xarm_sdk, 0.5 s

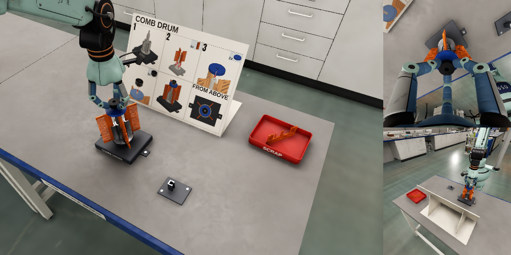R 500 175 180, 0 -1 -100, -85 -53 0, 25, tips 0 -21 145, 17 11 145, -17 11 145. Base. Camera 163 -342 704, 55 41 -73, 60 -80 1
arm.set_servo_cartesian([499.5, 174.9, 180.0, 179.8, -0.3, -57.8])
arm.set_gripper_position(149)
arm.move_thumb(0.0, -20.9, 145.2)
arm.move_index(17.5, 10.6, 145.4)
arm.move_middle(-17.1, 10.6, 145.2)
base.move(0.0, 0.0, 0.0)

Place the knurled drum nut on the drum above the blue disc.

arm.set_servo_cartesian([499.8, 175.0, 179.3, 179.9, -0.3, -46.9])
arm.set_gripper_position(191)
arm.move_thumb(0.0, -24.5, 145.4)
arm.move_index(20.8, 11.8, 145.6)
arm.move_middle(-19.8, 12.8, 145.6)
